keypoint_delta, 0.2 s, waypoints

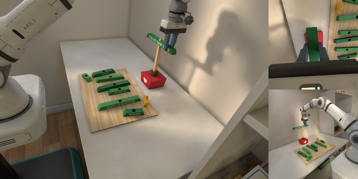R 189 270 690, 0 100 0, -91 0 -42, 25. Base. Camera 529, 6 61 79, 100 -9 0

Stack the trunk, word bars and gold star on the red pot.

R500538500478501490523501511 B500500500
